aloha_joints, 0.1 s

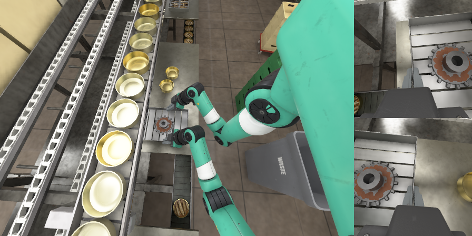R joints 49 -8 124 -155 93 138, 277 -362 1016, 56 0 -83, 0 -100 0, 3. L joints -68 25 81 149 92 -117, 278 -165 1016, 55 0 -83, 0 -100 0, 3. Torso joints 452. Base. Camera 204 -56 1663, 3 -36 -93, -100 -7 0
[-1.194, 0.432, 1.416, 2.603, 1.605, -2.035, 0.03, 0.852, -0.138, 2.172, -2.709, 1.616, 2.401, 0.03, 0.452, 0.000, 0.000, 0.000]

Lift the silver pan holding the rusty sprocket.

[-1.197, 0.440, 1.471, 2.598, 1.654, -2.068, 0.00, 0.851, -0.124, 2.220, -2.705, 1.665, 2.429, 0.00, 0.452, 0.000, 0.000, 0.001]
